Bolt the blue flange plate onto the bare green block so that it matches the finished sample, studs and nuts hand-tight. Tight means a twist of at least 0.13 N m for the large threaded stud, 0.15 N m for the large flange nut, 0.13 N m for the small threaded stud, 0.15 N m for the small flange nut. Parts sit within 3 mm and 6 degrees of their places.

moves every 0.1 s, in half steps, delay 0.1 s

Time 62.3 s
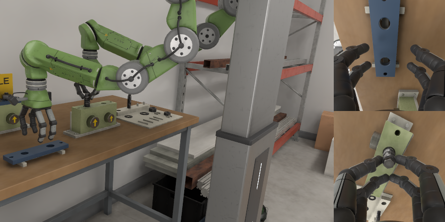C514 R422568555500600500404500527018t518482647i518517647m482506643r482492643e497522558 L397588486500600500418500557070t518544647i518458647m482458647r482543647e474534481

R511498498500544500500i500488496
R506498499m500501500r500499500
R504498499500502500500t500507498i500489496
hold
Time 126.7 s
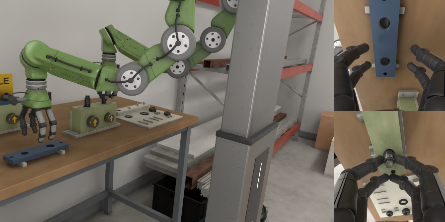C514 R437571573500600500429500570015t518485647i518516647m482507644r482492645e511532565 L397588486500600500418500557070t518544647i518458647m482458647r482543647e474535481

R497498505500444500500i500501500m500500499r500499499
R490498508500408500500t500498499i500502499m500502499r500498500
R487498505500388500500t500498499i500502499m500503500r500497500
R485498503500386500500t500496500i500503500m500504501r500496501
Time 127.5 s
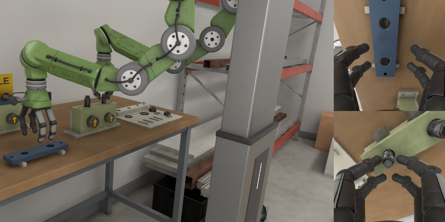C514 R432571574500600500415500447024t519480646i518520647m482513644r482486644e507527565 L397588486500600500418500557070t518544647i518458647m482458647r482543647e474535481

R493496486500386500500r500496502
R497498485500386500500m500503501
R499500485500386502500
R501498484500386502500r500499500
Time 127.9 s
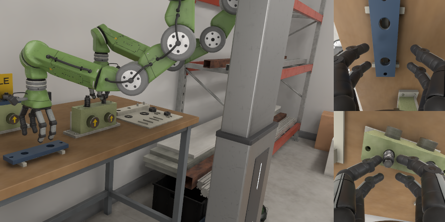C514 R430571571500600500483500401024t519480646i518520647m482519646r482481646e505525564 L397588486500600500418500557070t518544647i518458647m482458647r482543647e474535481

R508498483500386500500
R512498484500386500500
R513498486500386500500
R517498489500386500500
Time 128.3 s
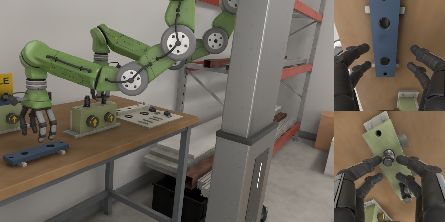C514 R431571567500600500562500422024t519480646i518520647m482519646r482481646e506523563 L398588486500600500418500557070t518544647i518458647m482458647r482543647e474535481

R518498492500386500500
R519500496500388500500
R517498497500404502500
R514498501500426500500
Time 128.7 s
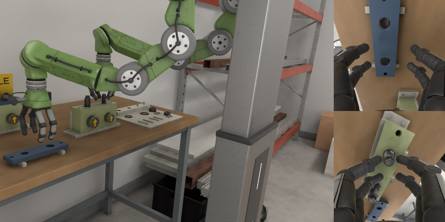C514 R434571565500600500600500492024t519480646i518520647m482519646r482480646e509523562 L397588486500600500418500557070t518544647i518458647m482458647r482543647e474535481

R508498502500458500500
hold
hold
R502498500500504500500t500502500i500497500m500498500r500502500
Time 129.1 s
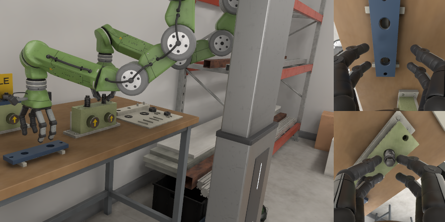C514 R435571565500600500598500518024t519480646i518520647m482519646r482480646e511522562 L398588486500600500418500557070t518544647i518458647m482458647r482543647e474535481

R502498500500510500500t500504500i500495500m500496500r500505500
R500498500500526500500t500504500i500495500m500496500
R496498501500548500500t500504500i500496500m500496500r500504500
R491500502500578500500t500505498i500492497m500493497r500507497
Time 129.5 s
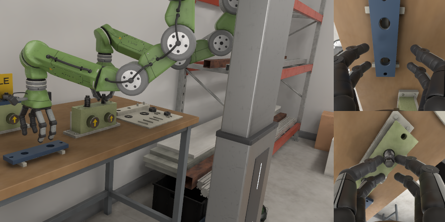C514 R434571565500600500600500504018t519483647i518517647m482516646r482485646e510522562 L398588486500600500418500557070t518544647i518458647m482458647r482543647e474535481

R489500504500604500500t500515493i500478489m500479490r500520490
R488498508500614500500t500523488i500466480m500470482r500530482
R490498510500616500500t500521489i500469482m500478487r500522487
R491498512500618502500t500521490i500469483m500480489r500520489
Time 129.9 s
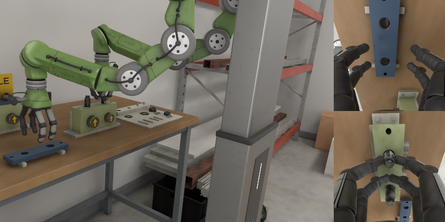C514 R431572567501600500576499435013t518485645i518514646m482505642r482495642e507523562 L397588486500600500418500557070t518544647i518458647m482458647r482543647e474535481

R495496515500618502500i500469484m500481490
R498496518500618500500
R502498519500616500500
R504498517500616500500t500520491i500470484r500519490
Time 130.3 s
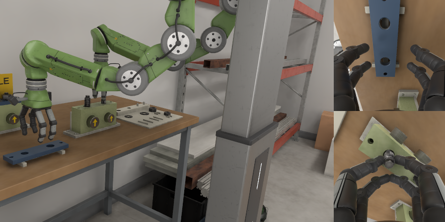C514 R430572570500600499500499400013t518486645i518515646m482505642r482495642e505524564 L398588486500600500418500557070t518544647i518458647m482458647r482543647e474535481

R509498516500618500500t500519491i500470485m500482490r500518490
R511498515500616498500i500471485
R514498513500612500500t500518492i500472486m500483491r500517491
R514498511500598500500i500473487m500484492r500516492
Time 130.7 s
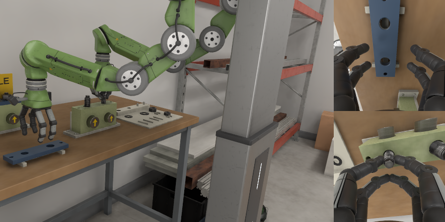C514 R431572573500600500425500434013t518485646i518514646m482505642r482495642e506526565 L398588486500600500418500557070t518544647i518458647m482458647r482543647e474535481

R515498507500576500500
R509498504500544500500t500518492i500474487m500485492r500515492
Rt500515494i500478490m500489494r500512494
Rt501512495i500482492m500492496r500508496
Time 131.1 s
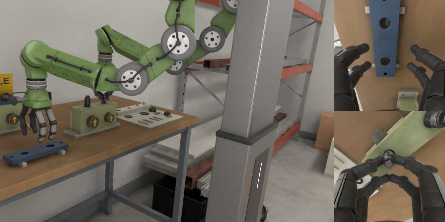C514 R433572574500600500403500475013t518485646i518514646m482505643r482495643e508528566 L398588486500600500418500557070t518544647i518458647m482458647r482543647e474535481

Rt501514494i500480491m500490495r500510495
Rt501518492i500474488m500484492r500515492
R504498501500504500500t500526486i500465479m500475484r500525484
R504498501500512500500t500527486i500464478m500474483r500526483
R506498501500524500500t500527485i500463477m500473482r500527482
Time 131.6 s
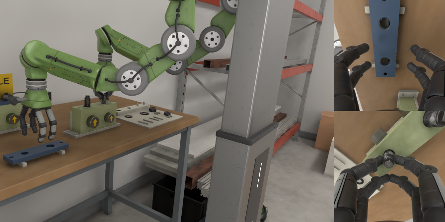C514 R433572574500600500403500477013t518485646i518514646m482505642r482495642e507528566 L397588486500600500418500557070t518544647i518458647m482458647r482543647e474535481

R508498502500534500500m500473483r500527483
R508498502500538500500
R508496502500540500500
R508496502500540500500
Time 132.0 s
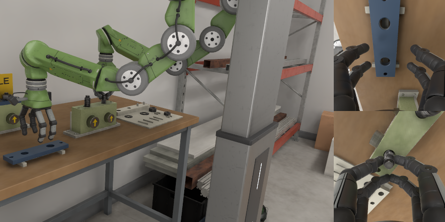C514 R434572574500600500400500500012t518485646i518514646m482505642r482495642e508529565 L398588486500600500418500557070t518544647i518458647m482458647r482543647e474535481

R508496500500540500500
R508496500500540500500
R508498502500540500500
R510498500500540500500
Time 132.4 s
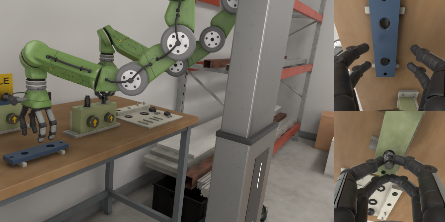C514 R435572574500600500404500529012t517486646i518513646m482505642r482495642e509530565 L397588486500600500418500557070t518544647i518458647m482458647r482543647e474535481

R510496500500538502500
R508498502500526502500
R505498503500510500500i499463478
Ri499463478
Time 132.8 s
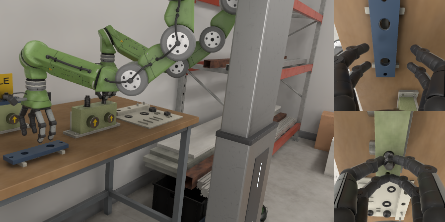C514 R436572573500600500413500548011t518487645i518513646m482505642r482495642e510531565 L397588485500600500418500557070t518544647i518458647m482458647r482543647e474535481

Ri499463478
R504498501i499463478
Ri498463477
Ri498463478
Rt501525487i498463478
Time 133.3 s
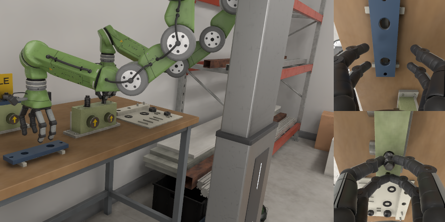C514 R436572573500600500413500549010t518487645i518513646m482505642r482495642e510531565 L397588486500600500418500557070t518544647i518458647m482458647r482543647e474535481

R505498503t501522489i499468482m500477486r500523486
Rt500509496i499485494m500490495r500510495
R505498505t500499500i500499500m500501500r500499500
R507498506500502500500i500501500m500502500r500498500
R507496506t500499500i500501500m500503500r500497500
R505482505t500499500i500501500
